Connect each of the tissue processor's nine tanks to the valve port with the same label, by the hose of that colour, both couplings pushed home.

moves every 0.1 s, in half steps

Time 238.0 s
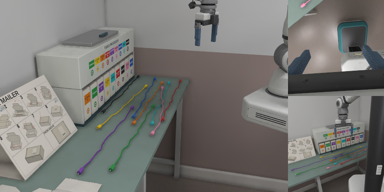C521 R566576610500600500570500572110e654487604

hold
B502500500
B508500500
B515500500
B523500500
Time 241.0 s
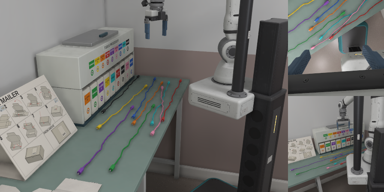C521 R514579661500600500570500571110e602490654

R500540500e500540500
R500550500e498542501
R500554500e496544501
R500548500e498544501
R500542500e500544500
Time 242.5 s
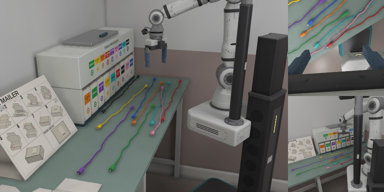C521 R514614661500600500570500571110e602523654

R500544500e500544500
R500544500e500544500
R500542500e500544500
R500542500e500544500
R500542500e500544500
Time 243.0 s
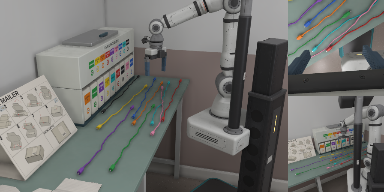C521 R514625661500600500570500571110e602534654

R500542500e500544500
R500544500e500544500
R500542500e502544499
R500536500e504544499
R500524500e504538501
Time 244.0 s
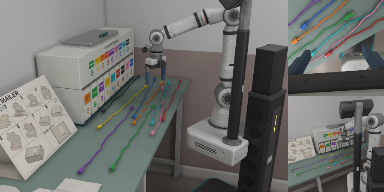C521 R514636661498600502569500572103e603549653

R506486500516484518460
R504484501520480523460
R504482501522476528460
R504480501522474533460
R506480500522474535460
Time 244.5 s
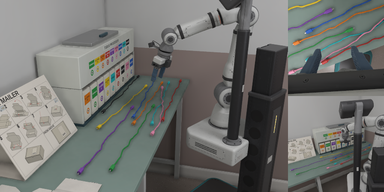C521 R515632661473595517553500585058e619549654

R504480501520474535462
R504480501518474536500
R505480503516474535500
R504482501515476533500
R504484501511480528500
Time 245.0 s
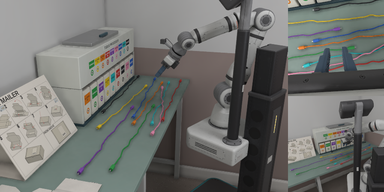C521 R517627661442579520533500595024e639554656

R504486499508484523500
R503488501505490515500
R502494499503496508500
R500498500
hold
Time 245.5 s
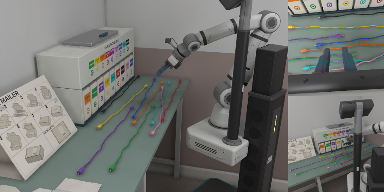C521 R517625661433572519527500596024e646557656

hold
R492510488500492500500
R482522472499482498500
R476532460498468494500
R475534456497458492500
R474532454498454494500
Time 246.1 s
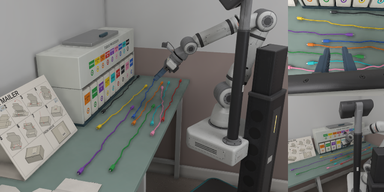C521 R513630654433575505507500600024e640555655

R473534450500452494500
R472536448502448493500
R470536447502446493500
R469534445500444494500
R469536445502444493500
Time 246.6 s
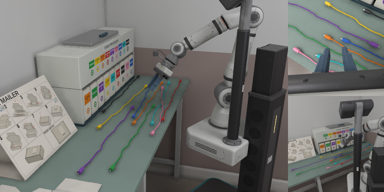C521 R506640641443579478464500593024e622550653

R470538447504444494500
R470540447504444494500
R469542451504446494500
R466544456504446494500
R467550465505446496500
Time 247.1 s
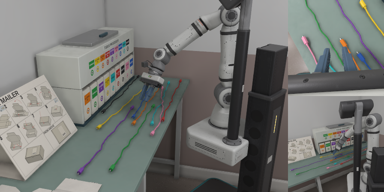C521 R498650629464583458424501566024e596549653

R468554473507446496500
R470554485508450497500
R472552497506456498500
R477546506504466499500
R480540509504476499500
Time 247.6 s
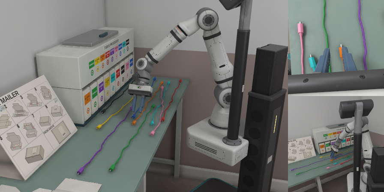C521 R490664625486586451404501529024e572554653

R490524508503488501500
R497510503
R501500502500500500500
hold
hold
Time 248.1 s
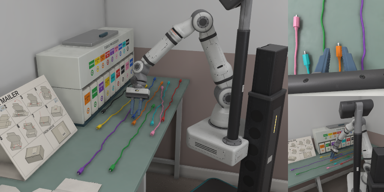C521 R489667626489587451403501524024e567556654

R496520499500504500500
R491540497501506502500
R489548497
R494542500
R498532501500502500500
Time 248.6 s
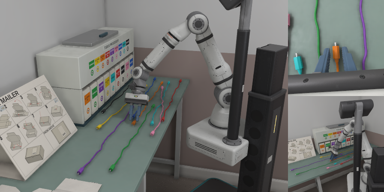C521 R487675626487587452404500526024e561559654

R500522500
R500510500
R500504500
hold
hold
R500504500502500499476
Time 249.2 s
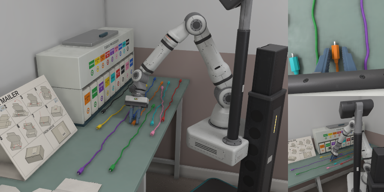C521 R487678626486586452404500527024e560559654

hold
hold
hold
hold
hold
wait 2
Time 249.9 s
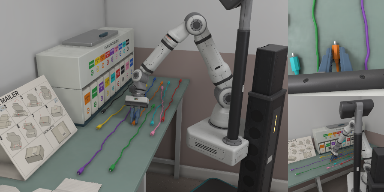C521 R487678626487587452404500527014e560559653

R497488499501504502500
R497472499501510502500
R497452499500522500500
R494442500500534500500
R483436499498544501500
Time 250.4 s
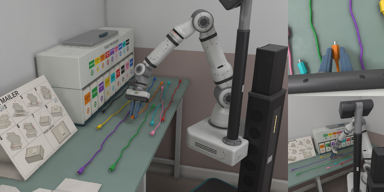C521 R486668626478587456410500545014e568556653

R475436500498552501500
R460440501499556498500
R451448499500556500500
R441458499500556500500
R435470501498556501500
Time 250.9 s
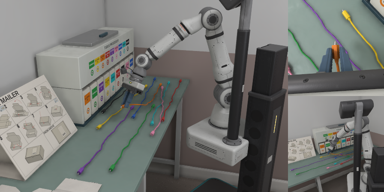C521 R474655626459587471442500581014e576553651

R431488502500556500500
R430506505500558500500
R432520504500558500500
R432530506499558503500
R435534507499558503500
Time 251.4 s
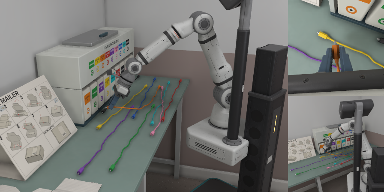C521 R456659627450586494487500599014e565557646

R436532511499556503500
R441528513501552502500
R446522516501546502500
R456518513500534500500
R463514510500520500500
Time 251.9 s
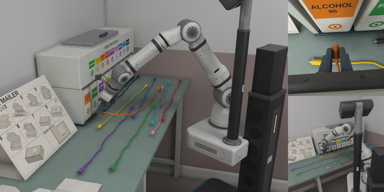C521 R443665630451586513525500597014e551566640

R479508507500510500500
hold
hold
hold
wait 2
R494500502
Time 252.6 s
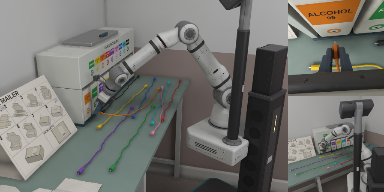C521 R441666630451586514528500596014e548567640

R487498504
R480498504
R482496504
R485500505
R487500504
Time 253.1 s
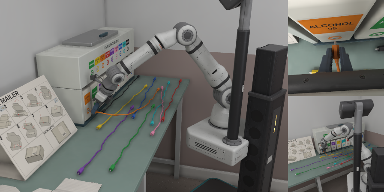C521 R437665631451586514528500596014e546569640

R487500504
R484498503
R481500506
R475500508
R472500510499500504500
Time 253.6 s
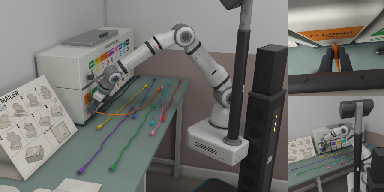C521 R435665632453587514528499596014e543571640

R467500509
R467502509
hold
hold
R487500504
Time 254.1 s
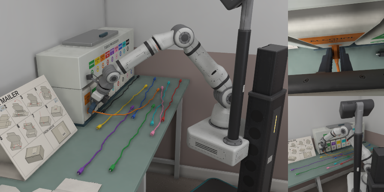C521 R434665632453587514528500596014e542572640

R496500501
R500500500
R502500499501500504500
hold
hold
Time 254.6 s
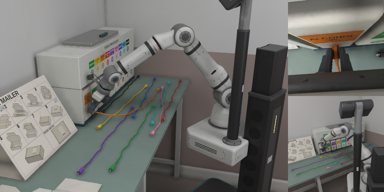C521 R434665632451586514527500596014e544571640

R502500499500500500512
hold
hold
hold
hold
hold
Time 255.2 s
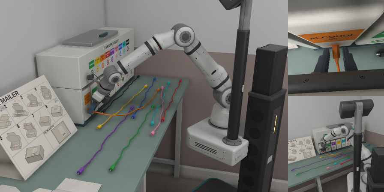C521 R434666632451586514527500596026e544571640

R506494500
R514482497
R523472501502494499500
R530466509506482498500
R533470523508468497500
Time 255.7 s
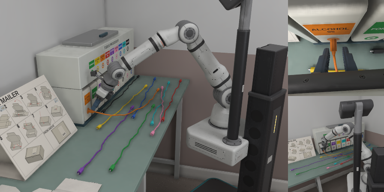C521 R439660633450586512519497598026e549567641

R532478533512454498500
R528488539515448499500
R523496543515444499500
R521500544515444501500
R520502546514444504500
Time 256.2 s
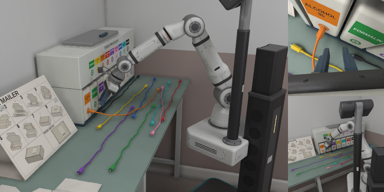C521 R445658644448585498474486595026e557561649

R519504544514444504500
R517504545515444506500
R515508544513442508500
R515510544513442508500
R512516542511446509500
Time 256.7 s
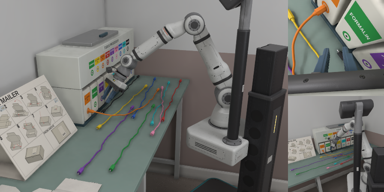C521 R450660656448583482433473570026e559560657

R508522535510450509500
R502526525508458510500
R496530514506468506500
R496526506504482505500
R497514503501492502500
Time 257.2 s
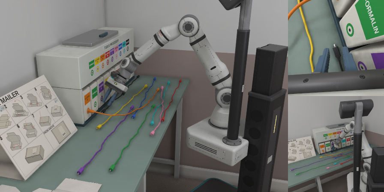C521 R450667660449581472419466548026e554563663

hold
hold
hold
R497510499499510496505
R492522501496518493500
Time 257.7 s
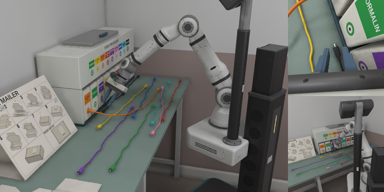C521 R450667661450582472419467549026e553563663

R490528501495522491500
R491526503495522491500
R491528505496518495500
R491534505499512496500
R493530504
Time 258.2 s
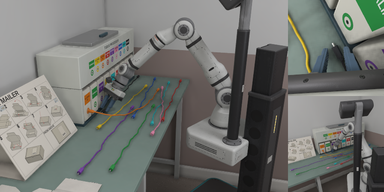C521 R447676662451584478427474563031e548567663

R497520503
R499508503
R499506503500500500500
hold
hold
R499506503502500499469
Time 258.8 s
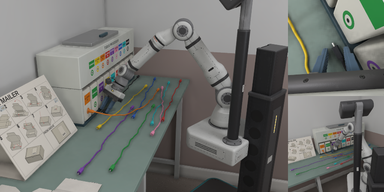C521 R447677662451584477427474563031e547568663

hold
hold
hold
hold
R500504500500500500500
